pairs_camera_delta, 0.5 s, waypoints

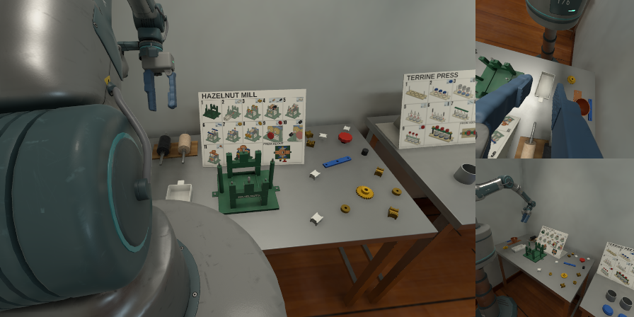R -240 -151 715, 4 100 7, -100 4 -3, 40. Base. Camera 713, -2 -74 -67

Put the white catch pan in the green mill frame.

position x=+1 y=+32 z=+29
